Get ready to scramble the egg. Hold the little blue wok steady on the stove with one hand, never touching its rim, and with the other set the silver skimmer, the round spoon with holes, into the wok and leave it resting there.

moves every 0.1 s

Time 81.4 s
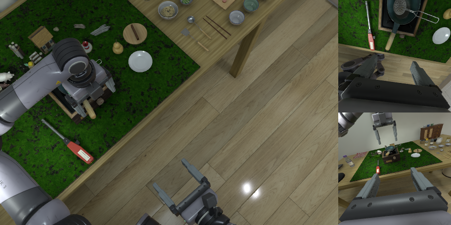C572 R502722278437526573576500565085e597721200 L456716326507599492572500569091e397685290

L503489498
L502494499
hold
hold
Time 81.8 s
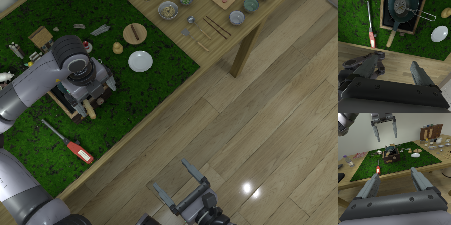C572 R502722278437526573576500565085e597721200 L458711325507599492572500569091e398684291

hold
hold
hold
hold
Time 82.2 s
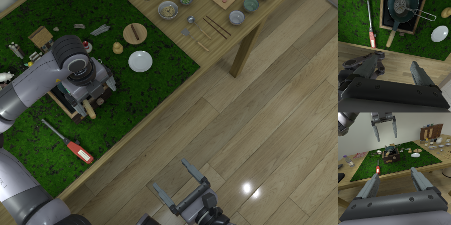C572 R502722278437526573576500565085e597721200 L458711325507599492572500569091e398684291

hold
hold
hold
hold
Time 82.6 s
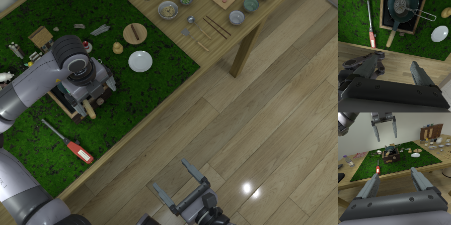C572 R502722278437526573576500565085e597721200 L458711325507599492572500569091e398684291

hold
hold
hold
hold
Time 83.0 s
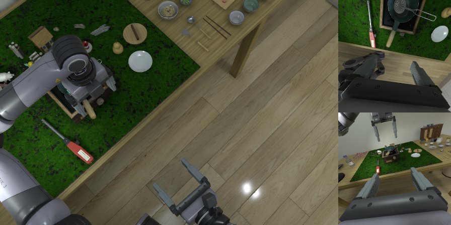C572 R502722278437526573576500565085e597721200 L458711325507599492572500569091e398684291

hold
hold
hold
hold
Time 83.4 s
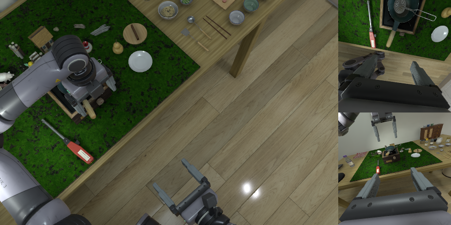C572 R502722278437526573576500565085e597721200 L458711325507599492572500569091e398684291

hold
hold
hold
hold
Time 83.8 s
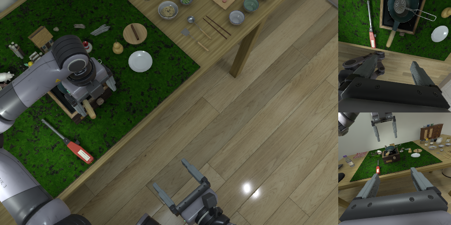C572 R502722278437526573576500565085e597721200 L458711325507599492572500569091e398684291

hold
hold
hold
hold
